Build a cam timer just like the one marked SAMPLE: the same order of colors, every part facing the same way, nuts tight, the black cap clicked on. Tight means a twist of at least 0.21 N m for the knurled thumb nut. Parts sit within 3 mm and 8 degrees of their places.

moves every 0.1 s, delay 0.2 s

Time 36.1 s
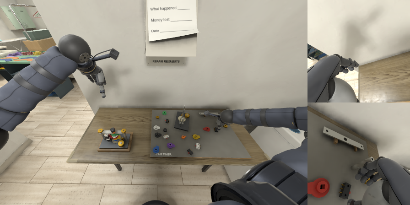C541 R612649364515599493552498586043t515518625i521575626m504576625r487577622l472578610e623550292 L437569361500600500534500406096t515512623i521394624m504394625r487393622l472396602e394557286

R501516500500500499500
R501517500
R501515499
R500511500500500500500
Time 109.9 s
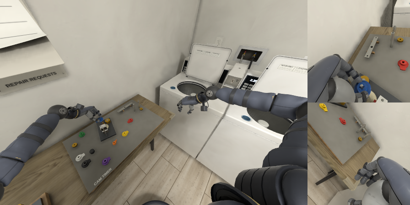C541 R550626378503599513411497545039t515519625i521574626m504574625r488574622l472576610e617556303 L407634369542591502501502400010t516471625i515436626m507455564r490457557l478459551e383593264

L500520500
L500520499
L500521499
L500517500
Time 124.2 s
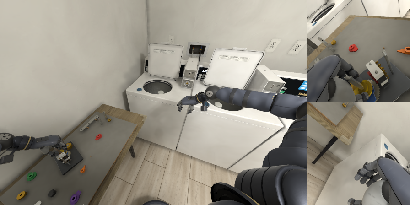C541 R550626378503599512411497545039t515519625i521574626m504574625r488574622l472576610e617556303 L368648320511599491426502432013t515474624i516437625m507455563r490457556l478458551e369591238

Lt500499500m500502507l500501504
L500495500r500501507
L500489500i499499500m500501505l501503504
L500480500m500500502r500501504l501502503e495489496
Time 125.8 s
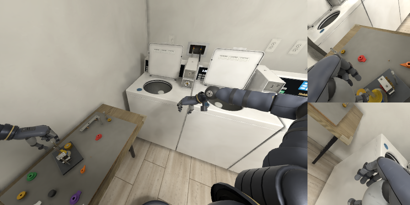C541 R550626378503599512411497545039t515519625i521574626m504574625r488574622l472576610e617556303 L369626321511599491428502430017t515476624i515430625m506457574r490459566l478461560e366583236

L521499518500471499500t500502500
L521500518500471499500
L520500518500471499500e499498498
L521501519500471499500e500499504
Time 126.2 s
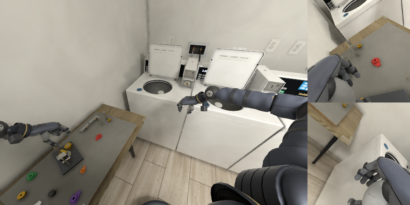C541 R550626378503599512411497545039t515519625i521574626m504574625r488574622l472576610e617556303 L378626329514599496463502407029t515484624i515423625m506457574r490459566l478461560e365584231

L521503519500471500500
L522508519500472499500
L521512519500471499500
L521519518500471499500
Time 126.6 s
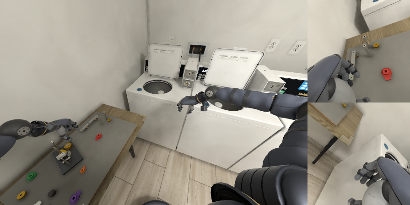C541 R550626378503599513411497545039t515519625i521574626m504574625r488574622l472576610e617556303 L388627338515599502506501400029t515484624i515423625m506457574r490459566l478461560e365584233

L521525519500471500500
L521533519500471500500
L520537518500472500500
L517532514500477500500
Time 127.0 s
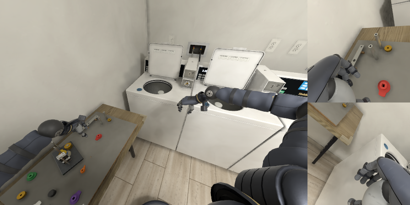C541 R550626378503599513411497545039t515519625i521574626m504574625r488574622l472576610e617556303 L397636346514599509548501412029t515484624i515423625m506457574r490459566l478461560e372593243

L512523510500483500500
L506513504500491500500
hold
hold
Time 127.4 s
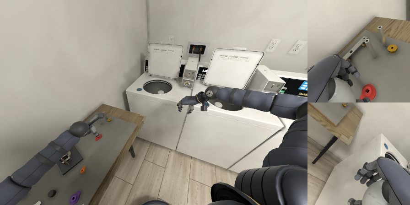C541 R550626378503599512411497546039t515519625i521574626m504574625r488574622l472576610e617556303 L404648352512598513572501431029t515484624i515423625m506457574r490459566l478461560e383604253

hold
L499509500499500500500
L499517501
L499517500499500500500
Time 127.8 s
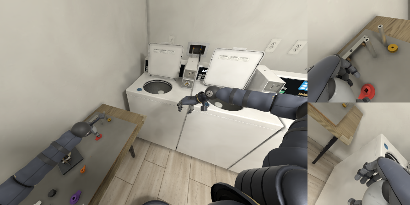C541 R551626378503599513411497546039t515519625i521574626m504574625r488574622l472576610e617556303 L404649352512598513573501432029t515484624i515423625m506457574r490459566l478461560e384604254

L499514499
L499510499e500500500
L500506500
L500503500
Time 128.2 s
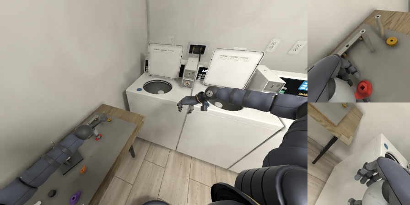C541 R550626378503599512411497545039t515519625i521574626m504574625r488574622l472576610e617556303 L403657352512599512573500432029t515484624i515423625m506457574r490459566l478461560e386607253

hold
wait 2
Lt500494500i500505500
hold
Lt500495500i500505500
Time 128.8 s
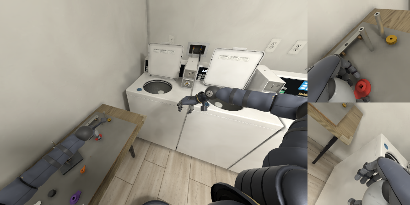C541 R550626378503599512411497545039t515519625i521574626m504574625r488574622l472576610e617556303 L403658352512599512573500432029t515484624i515423625m506457574r490459566l478461560e385607254

Lt500496500i500505500
Lt500496500i500505500
Lt500496500i500505500
Lt500500499i500501500
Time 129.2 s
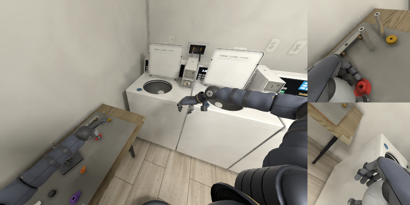C541 R550626378503599512411497545039t515519625i521574626m504574625r488574622l472576610e617556303 L403658352512599512573500432020t515477624i515428625m506457574r490459566l478461560e385607254

Lt500494498i500507498m500499499l501500499
L500500500i501507498m501500497r500500497l501499498
L500499500t501494499l501500497
L500496500t500496500i500504500m500500497r500500497l501500497
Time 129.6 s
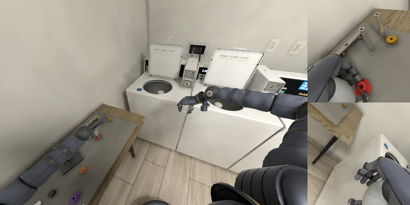C541 R550626378503599513411497545039t515519625i521574626m504574625r488574622l472576610e617556303 L403658352511599512573500432013t515473623i515433625m506457573r490459566l479461559e385606254

L500491500m500500497r500500497
L494484495500494499500t500496499i500505499m500500497r500500497l500500498
L484477485500484499500t501495499i501506499m500500497r500500497l500500498
L476472476500476500500t501494499m500500497r500499497l500499498
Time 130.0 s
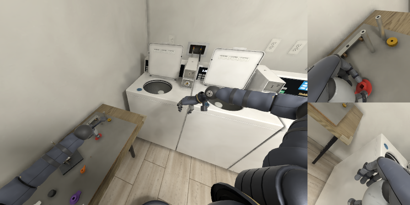C541 R550626378503599512411497545039t515519625i521574626m504574625r488574622l472576610e617556303 L403655352512599512574500433009t515470623i515436625m507457569r490460561l479461556e385606254

L473470472500471500500t500493499i501506499m500500497r500499497l500499498
L471468471499469500500t500491498i501508498m500500497l500499498e492492496
L470468471499469500500t500490497i501510497m500499498r500499498
L469468471499469501500t501489497i502512496m500499498l500499499
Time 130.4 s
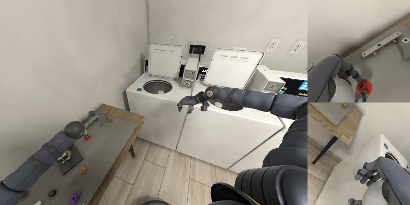C541 R550626378503599513411497545039t515519625i521574626m504574625r488574622l472576610e617556303 L392642342507598516594499465007t516469624i516437625m507457565r490459558l479460553e382604251

L470469471499469500500t501487496i502513495m500499499r500499499l500499499e493490500
L473470474500472500500i502514495m500499499r499499499l500499499e481468501
L477475478499476500500t501491498i501507498e471444501
L478479479499478500500e473438500
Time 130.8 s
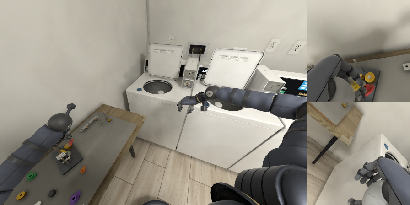C541 R550626378503599512411497545039t515519625i521574626m504574625r488574622l472576610e617556303 L379628329499598518599499511000t516460621i517447621m507456563r490458556l478459551e378600249

L481490482499481500500t499505503i498493504m499501512r500502510l501503509e483454498
L487505488499487500500t499504503i498494504e493480497
L494508495t499502502i499497502
Lt500497501i501504500m500500502
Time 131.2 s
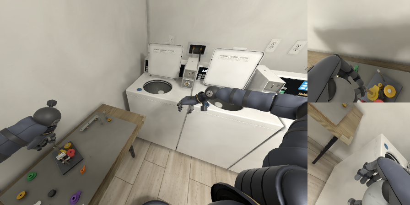C541 R550626378503599513411497545039t515519625i521574626m504574625r488574622l472576610e617556303 L370622321493598516592500540000t515461623i516444624m506457570r490459562l479461556e368578249

L500501500t500496500i501506500
Lt500495500
L501499501496504500500t500510500i499492500e500494504
L503499503488513498500t500517500i498484499e500482510
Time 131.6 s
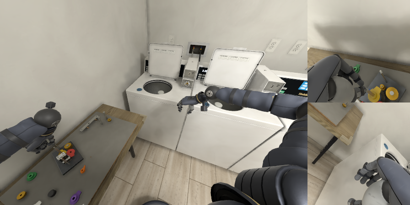C541 R550626378503599512411497545039t515519625i521574626m504574625r488574622l472576610e617556303 L369624320493599516591500542000t515459624i517446626m506456574r490459566l479461560e368577249

L505499505482519498500t500526500i499476500e501474515
L505500505479521499500t500520500i499480500e504471520
L506500505479521501500e507474522
L506500504480520503500e509477522
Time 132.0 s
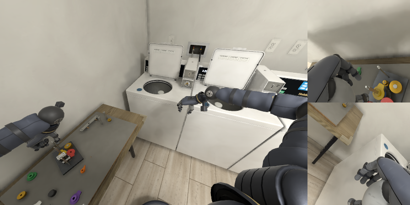C541 R551626378503599513411497546039t515519625i521574626m504574625r488574622l472576610e617556303 L371624321496600496597505522024t515480625i515426626m506457574r490459566l479461560e368570253

L507502504480520504500e512479524
L507503504480519506500e514484524
Re499498501 L508505504481519508500e516484525
L508509503482519510500e517489523
